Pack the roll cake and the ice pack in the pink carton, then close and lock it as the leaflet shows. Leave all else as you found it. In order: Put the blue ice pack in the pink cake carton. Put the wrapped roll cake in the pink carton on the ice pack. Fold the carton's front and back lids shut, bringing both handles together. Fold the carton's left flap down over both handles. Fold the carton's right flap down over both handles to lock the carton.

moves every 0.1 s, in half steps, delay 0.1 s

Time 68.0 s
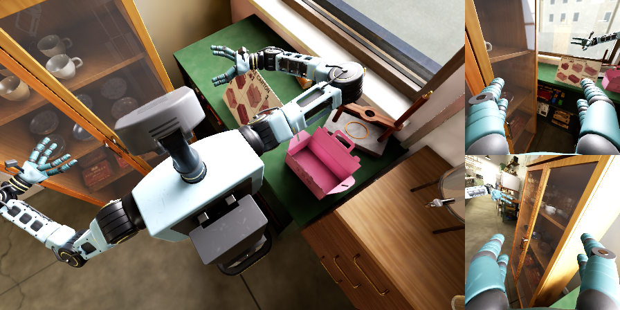C565 R474660423400507500498469595112t519434631i519566631m481566631r481434631e576632367 L331671340556511582583496444112t519566631i519434631m481434631r481566631e363689259

E395518
E370522
E356524
E354525
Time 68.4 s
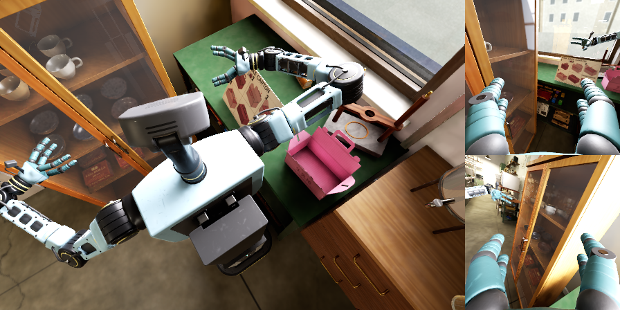C565 R474660423400507500498469595112t519434631i519566631m481566631r481434631e576632367 L331671340556511582583496444112t519566631i519434631m481434631r481566631e363689259

E365523
E388519
E420514
hold
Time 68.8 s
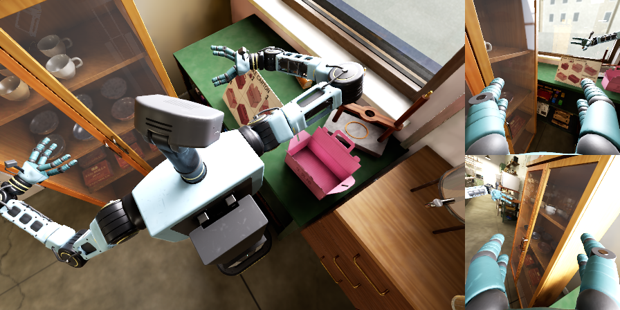C565 R474660423400507500498469595112t519434631i519566631m481566631r481434631e576632367 L331671340556511582583496444112t519566631i519434631m481434631r481566631e363689259

hold
hold
hold
hold
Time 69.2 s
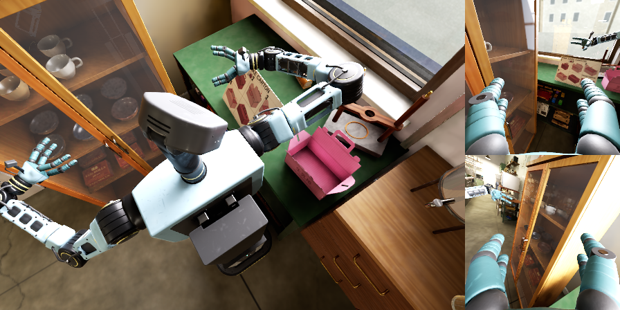C565 R474660423400507500498469595112t519434631i519566631m481566631r481434631e576632367 L331671340556511582583496444112t519566631i519434631m481434631r481566631e363689259

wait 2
R498498508t500509500i500491500m500491500r500509500 L515498497499502503500
R492496524503502501500t500512500i500488500m500488500r500512500 L529500497499506506500
R483496550507506500500t500511500i500489500m500489500r500511500 L557500496498514511500
R474494573508510502500t500511499i500490499m500490499r500510499 L580502498495518515500
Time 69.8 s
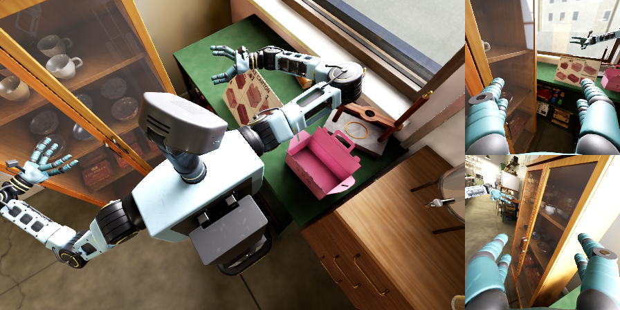C565 R473659425400507501498468595096t519444631i519557632m481557632r481443632e575634370 L334671340557513581582498443112t519566631i519434631m481434631r481566631e364690258

R462492592509516503500t500507500i500493500m500493500r500507500 L606504497493522519500
R456488604512524507500t500509501i500486501m500486501r500514501 L623504498494524520500
R456486604511532509500t500503500i500496500m500496500r500504500 L632506497496524519500
R460484596509538513500t500506500i500491500m500491500r500509500 L634506496498522518500
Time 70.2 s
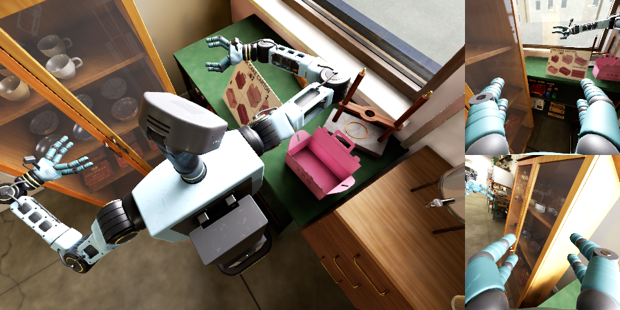C565 R466658442401505511508462592074t519455632i519545632m481545632r481455632e570649380 L353672340565523573574504433112t519566631i519434631m481434631r481566631e369694253

R474482580505542516500t500519498i500474497m500474497r500526497 L633508494498518516500
R489482567501544516500t500499499i500502499m500502499r500498499 L626508491499514513500
R512486554497544517500t500493500 L607506492498510508500
R530490545492544517500i500514500m500514500r500486500 L585504494499508506500
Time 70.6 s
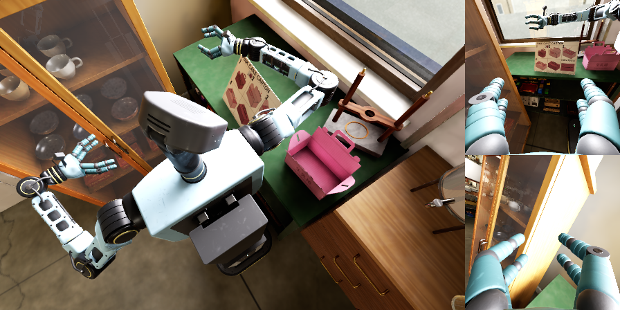C565 R462656456405496531530461587049t519466631i519531631m481531631r481469631e567655383 L373674340569530566567510426112t519566631i519434631m481434631r481566631e374697250

R544496538489542517500 L555502497499506503500
R555502533486540514500 L531502499
R569508529484540515500
R581512525481540515500 L503500498
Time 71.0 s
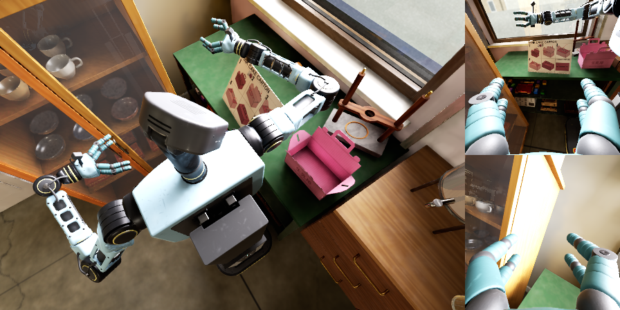C565 R469654465417490555555470578073t519455631i519545631m481545631r481455631e569659380 L385675339570532564564511424112t519566631i519434631m481434631r481566631e378699248

R595516521479540516500
R601520519478540517500
R605526517476538518500
R606530516475538517500
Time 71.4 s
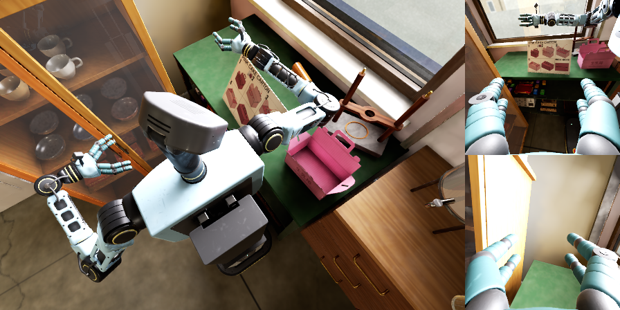C565 R487658470436492576576488563074t519455631i519545631m481545631r481455631e571675369 L385675339570532564564511424112t519566631i519434631m481434631r481566631e378699248

R608536515474536515500e500546450
R610540514474536515500e500540452
R611546513472536516500
R612550510472536516500
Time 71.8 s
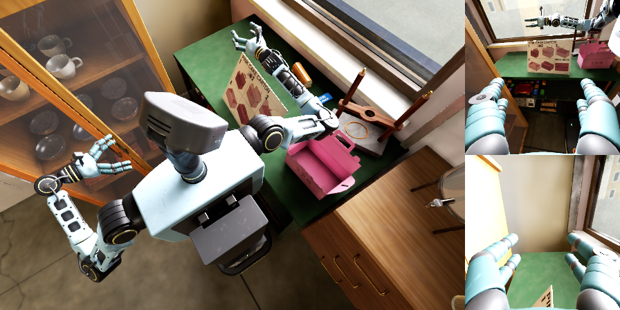C565 R507665474454501589589505546074t519455631i519545631m481545631r481455631e571682360 L385675339570532564564511424112t519566631i519434631m481434631r481566631e378699248

R613554507471534514500
R611558505471534514500e495522467
R611562505471534514500e496518472
R610566504471534514500e495518477
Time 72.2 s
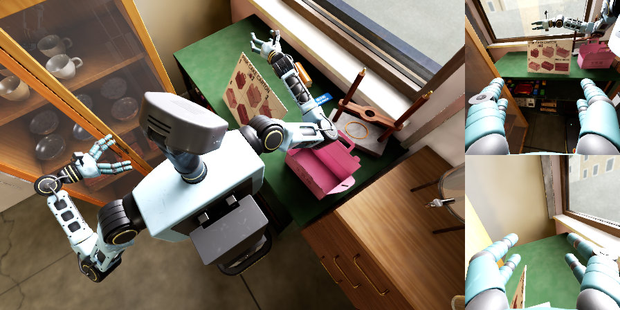C565 R528676476472514595595519525074t519455631i519545631m481545631r481455631e571686354 L385675339570532564564511424112t519566631i519434631m481434631r481566631e378699248

R608570500472534512500e493518483
R606572497472534512500e494514487
R603576497471536510500e493512493
R602580495471536510500
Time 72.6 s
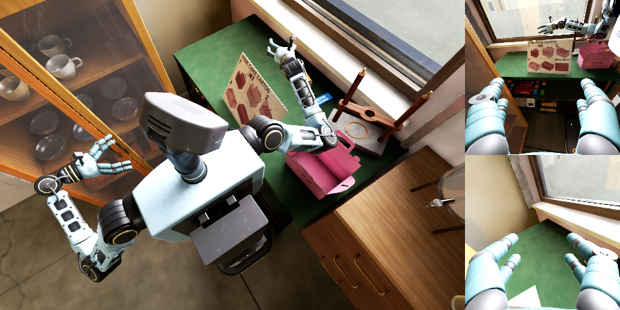C565 R548689476490530595596529501074t519455631i519545631m481545631r481455631e570689351 L385675339570532564564511424112t519566631i519434631m481434631r481566631e378699248

R600582492471536510500
R596582489471536510500
R594584486469536508500e494506509
R592586483470536505500e494502513
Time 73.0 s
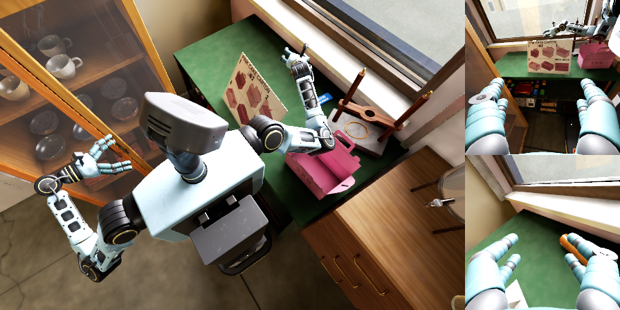C565 R566704475508547588591532475074t519455631i519545631m481545631r481455631e569691351 L385675339570532564564511424112t519566631i519434631m481434631r481566631e378699248

R587584479472536504500e494502516
R583584476472536504500e492502520
R578584473471538503500e491502523
R576582469471538503500e492500527
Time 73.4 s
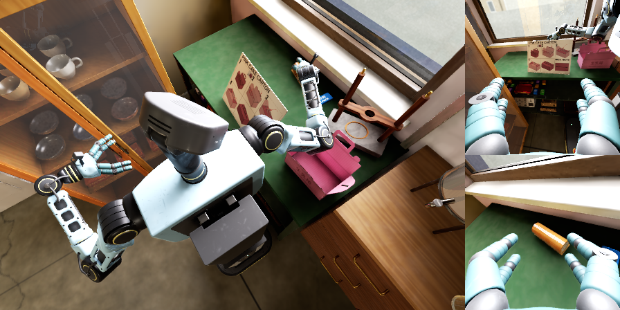C565 R582720471524562575582528450074t519455631i519545631m481545631r481455631e567691354 L385675339570532564564511424112t519566631i519434631m481434631r481566631e378699248

R571578465471538500500e490500528
R568574462471538500500e489498531
R563568458472538497500e489496534
R560564456472536497500e489496534
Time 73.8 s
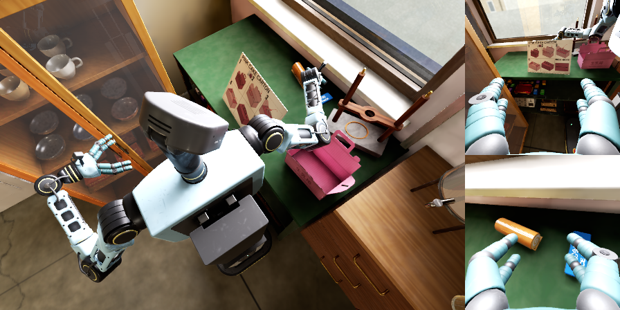C565 R596735464539574555568518428074t519455631i519545631m481545631r481455631e566691359 L385675339570532564564511424112t519566631i519434631m481434631r481566631e378699248

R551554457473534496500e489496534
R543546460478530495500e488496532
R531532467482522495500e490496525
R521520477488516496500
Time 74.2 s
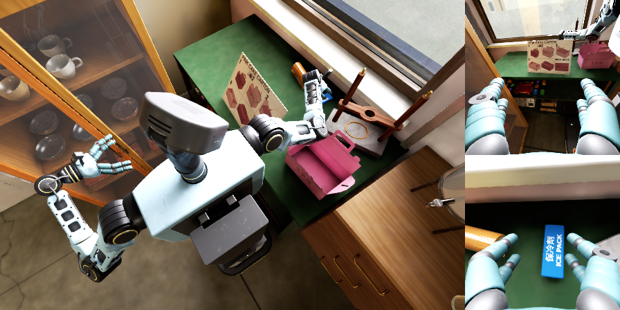C565 R605746457549580534552504415074t519455631i519545631m481545631r481455631e564690364 L385675339570532564564511424112t519566631i519434631m481434631r481566631e378699248

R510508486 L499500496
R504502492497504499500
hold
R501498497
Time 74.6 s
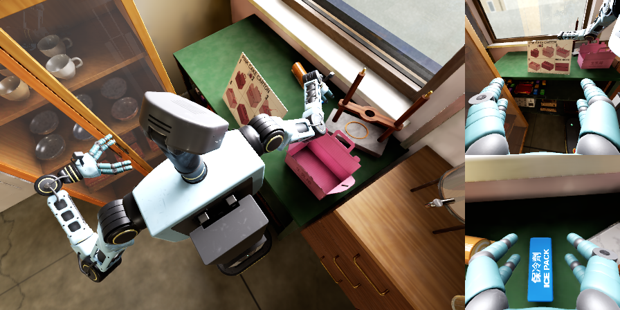C565 R607748455552581528547500412074t519455631i519545631m481545631r481455631e563690365 L385675339570532564564511424112t519566631i519434631m481434631r481566631e378699248

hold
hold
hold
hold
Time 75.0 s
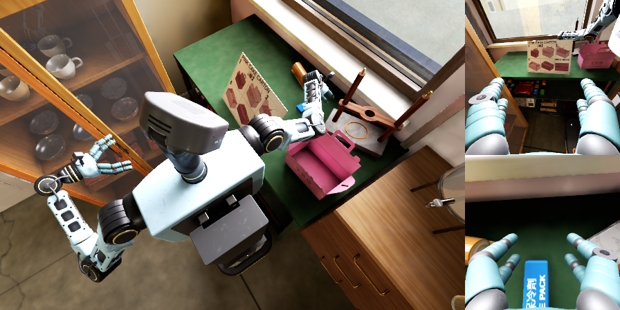C565 R607748455552581528547500412074t519455631i519545631m481545631r481455631e563690366 L385675339570532564564511424112t519566631i519434631m481434631r481566631e378699248

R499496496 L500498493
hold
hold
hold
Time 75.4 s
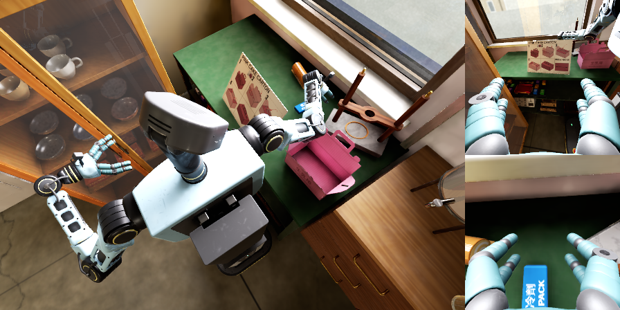C565 R607747454552581528547500412074t519455631i519545631m481545631r481455631e563690365 L385675339570532564564511424112t519566631i519434631m481434631r481566631e378699248

hold
R489500495498496501500t500499500
R477502491499492503500
R457506485498484504500
R439510480497476507500
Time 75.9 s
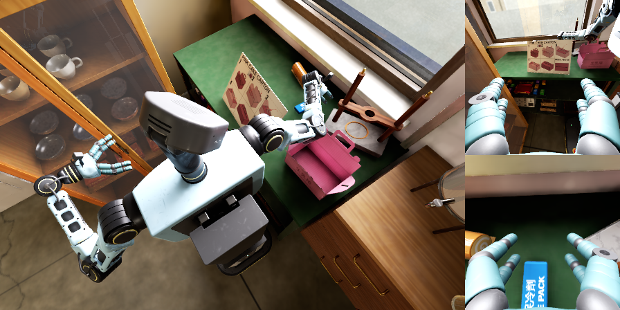C565 R604748453550582529551500414074t519454631i519545631m481545631r481455631e564691363 L385675339570532564564511424112t519566631i519434631m481434631r481566631e378699248

R427518476494472509500
R427524476494470509500t500504500i500496500m500496500r500504500e505512461
R439530480496476508500e503510472
R457534485497482507500t500504500i500496500m500496500r500504500
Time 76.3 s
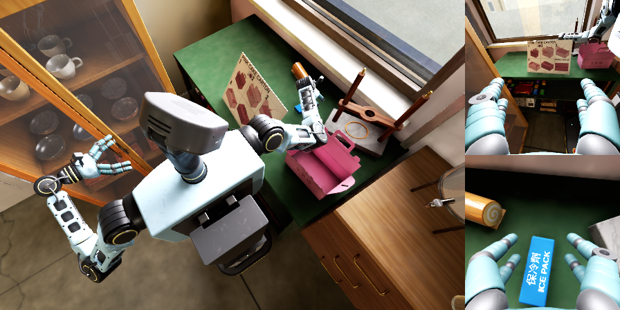C565 R591752450541585534565500424069t519457631i519543631m481543631r481457631e564693356 L385675339570532564564511424112t519566631i519434631m481434631r481566631e378699248

R475532490498490504500t500503500i500494500m500494500r500506500
R489526495t500504500i500496500m500496500r500504500
R498520497t500512500i500488500m500488500r500512500
R502512499t500512500i500488500m500488500r500512500
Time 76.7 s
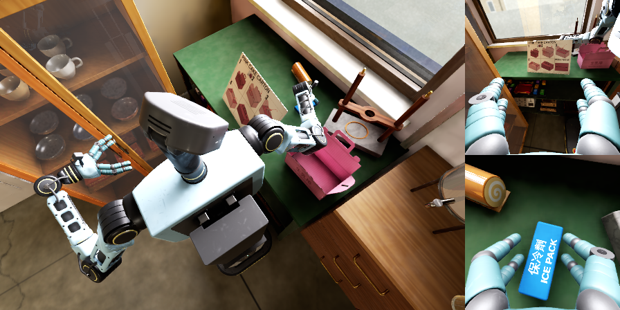C565 R588757449538586535568500427057t519463631i519536631m481536631r481464631e563695355 L385675339570532564564511424112t519566631i519434631m481434631r481566631e378699248

R502506499t500512500i500488500m500488500r500512500
Rt500513500i500488500m500501500r500499500
Rt500501499i500497499m500495499r500505499
Rt500501499i500495498m500489498r500511498
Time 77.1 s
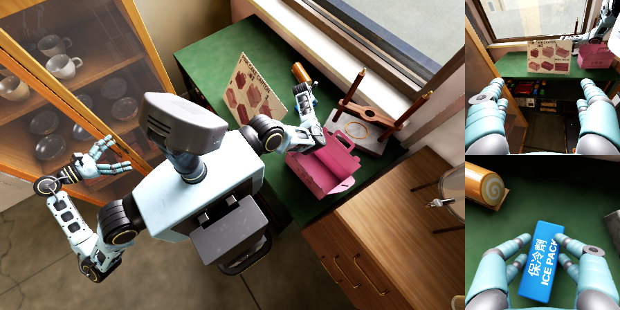C565 R588758449538586535568500427030t519477631i519523631m481533632r481467632e563695355 L385675338570532564564511424112t519566631i519434631m481434631r481566631e378699248

Rt500500498i500495497m500487497r500513497
hold
Ri500497499
Ri500499500
Rr500512498
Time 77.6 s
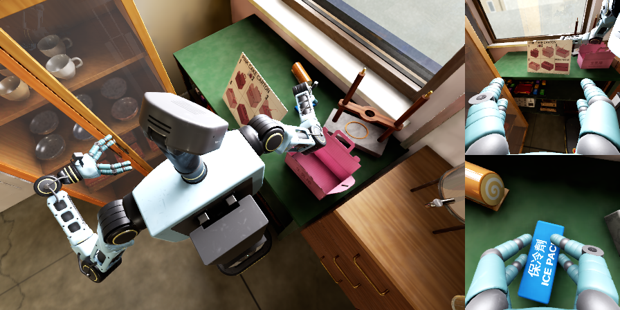C565 R588758449538586535568500427025t519477629i519519629m481531631r481469631e563695355 L385675339570532564564511424112t519566631i519434631m481434631r481566631e378699248

Rm500488498
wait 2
R501494497
R501488497
R503472493
R505458489
R507446486
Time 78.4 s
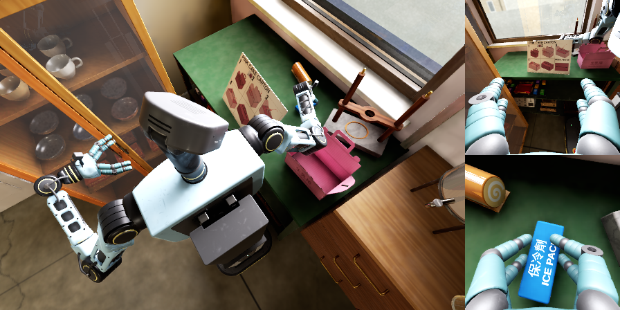C565 R588756449538586535568500427025t519477629i519519629m481531631r481469631e564695355 L385675339570532564564511424112t519566631i519434631m481434631r481566631e378699248

R508442483e521482481
R507450486
R507464488
R506480494
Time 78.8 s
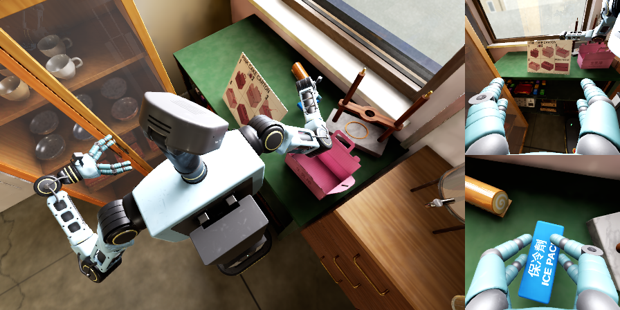C565 R590746446538586535568500427025t519477629i519519629m481531631r481469631e567692351 L385675339570532564564511424112t519566631i519434631m481434631r481566631e378699248

R502490496
hold
hold
hold
hold
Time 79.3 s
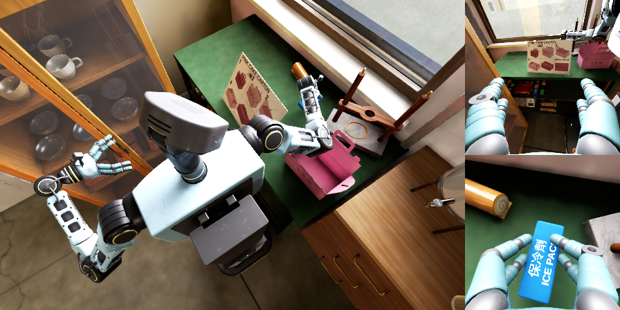C565 R590745446538586535568500427025t519477629i519519629m481531631r481469631e568692350 L385675339570532564564511424112t519566631i519434631m481434631r481566631e378699248

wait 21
R497494492500496500500
R494488487500490500500
R490480478500482500500
R487472470500474500500
R484464461498466501500
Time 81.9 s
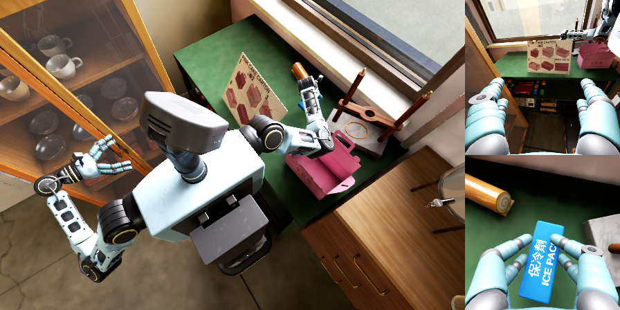C565 R589743445536586537572500431025t519477629i519519629m481531631r481469631e569691348 L385675339570532564564511424112t519566631i519434631m481434631r481566631e378699248

R480458456498460501500
R478456452498456501500e519478435
R476456453500454500500e517474436
R476456453500454500500e509482437
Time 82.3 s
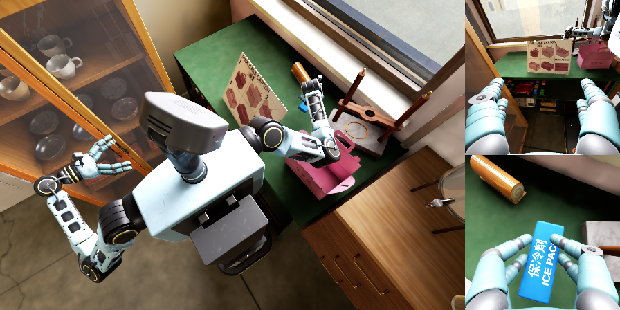C565 R585735436524586544588500452025t519477629i519519629m481531631r481469631e572688334 L385675339570532564564511424112t519566631i519434631m481434631r481566631e378699248

R475454452500454500500e492502441 L499500498
R475454452502456499500e478518445
R475454452502456499500e476518449
R475456452502454499500e473518456
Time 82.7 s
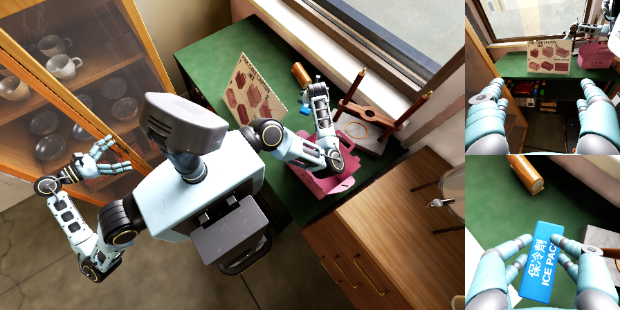C565 R580727428512586550598499479025t519477629i519519629m481531631r481469631e570689324 L385675339570532564564511424112t519566631i519434631m481434631r481566631e378699248

R477456451501454497500e479510461
R478456452501454497500e483506463
R480456451501456497500e483508471
R480456451499454498500e487504473
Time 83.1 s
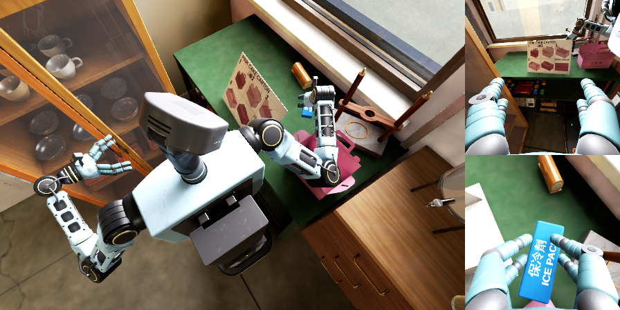C565 R576719420499585552600497507025t519477629i519519629m481531631r481469631e566690317 L385675338570532564564511424112t519566631i519434631m481434631r481566631e378699248

R480458448499454498500e485508481
R483460449499454498500e486510486
R485462448500456500500e488504486
R485464448500454500500
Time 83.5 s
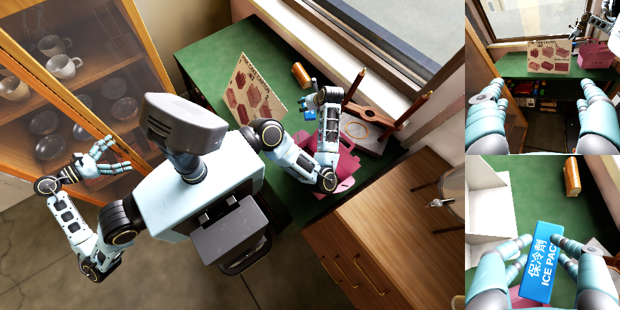C565 R572712411486585550594496534025t519477629i519519629m481531631r481469631e564692313 L385675338570532564564511424112t519566631i519434631m481434631r481566631e378699248

R485466448499454498500
R488472453499458498500
R491476458500464500500
R493484468498472501500
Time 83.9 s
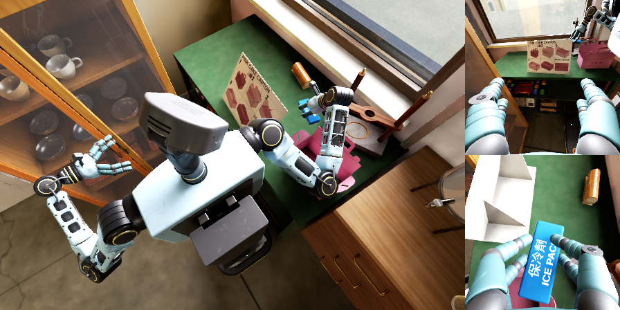C565 R569706402474585545582494557025t519477629i519519629m481531631r481469631e564689310 L385675338570532564564511424112t519566631i519434631m481434631r481566631e378699248

R496488479498482501500
R498494489498490501500
hold
hold
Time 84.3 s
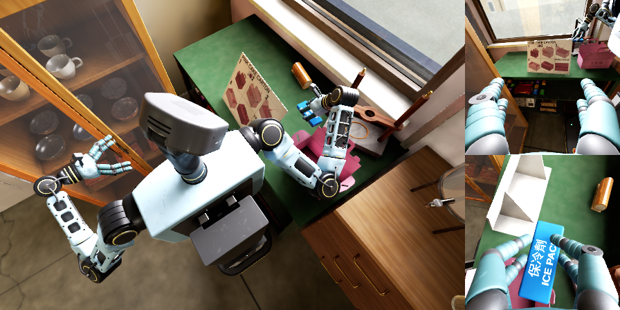C565 R569704398469586542575495566025t519477629i519519629m481531631r481469631e564688309 L385675338570532564564511424112t519566631i519434631m481434631r481566631e378699248

hold
hold
hold
R500500500
hold
hold
R500500500
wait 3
B498500500
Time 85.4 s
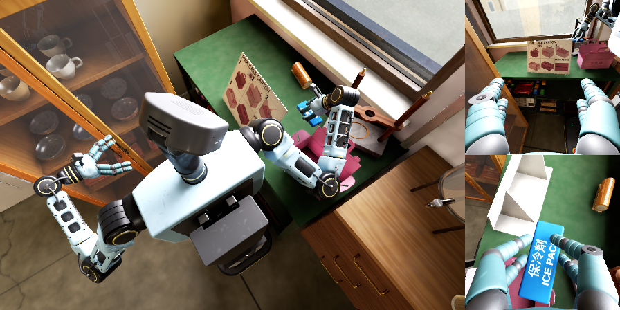C565 R569704398469586541575495566025t519477629i519519629m481531631r481469631e564688309 L385675338570532564564511424112t519566631i519434631m481434631r481566631e378699248

B497501500
B495502500
B494502500
B493502500
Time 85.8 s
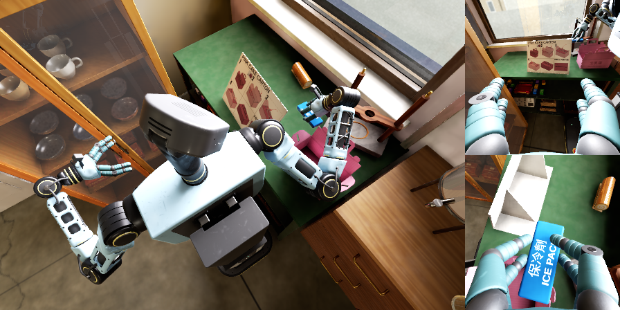C565 R569704396469586541575495566025t519477629i519519629m481531631r481469631e565688307 L386675337570532564564511424112t519566631i519434631m481434631r481566631e379699246

B493502500
R500500500 B492502500
B491502499
B490502499
